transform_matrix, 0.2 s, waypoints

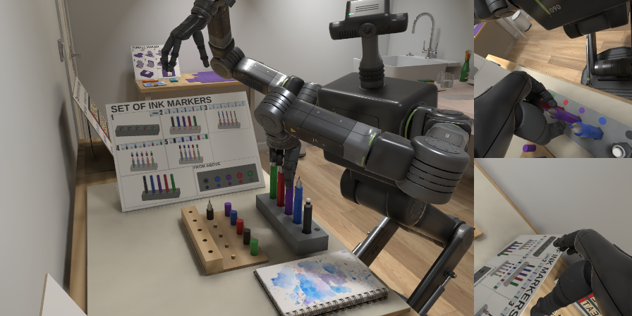R 449 -339 372, 0 0 -100, 100 0 0, 96, tips 15 -12 123, 21 106 124, 4 106 125, -13 107 122, -28 104 102. L 400 37 139, 0 0 -100, 79 61 0, 12, tips 16 -28 124, 15 -66 125, 7 -44 69, -10 -41 60, -22 -40 55. Base. Camera 1026 709 536, -54 -77 -35, -81 58 -2
right matrix: 0.000 1.000 0.001 0.449 1.000 0.000 0.002 -0.339 0.002 0.001 -1.000 0.372; gripper: 0.096; thumb: 0.015 -0.012 0.123; index: 0.021 0.106 0.124; middle: 0.004 0.106 0.125; ring: -0.013 0.107 0.122; little: -0.028 0.104 0.102
left matrix: -0.614 0.789 0.000 0.400 0.789 0.614 -0.005 0.037 -0.003 -0.003 -1.000 0.139; gripper: 0.012; thumb: 0.016 -0.028 0.124; index: 0.015 -0.066 0.125; middle: 0.007 -0.044 0.069; ring: -0.010 -0.041 0.060; little: -0.022 -0.040 0.055
base: 0.000 0.000 0.000

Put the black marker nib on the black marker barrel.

right matrix: 0.000 1.000 -0.002 0.450 1.000 0.000 -0.001 -0.339 -0.001 -0.002 -1.000 0.372
left matrix: -0.614 0.789 0.000 0.401 0.789 0.614 -0.005 0.036 -0.004 -0.003 -1.000 0.156; gripper: 0.014; thumb: 0.015 -0.026 0.124; index: 0.015 -0.067 0.125; middle: 0.007 -0.043 0.073; ring: -0.010 -0.040 0.064; little: -0.021 -0.039 0.057
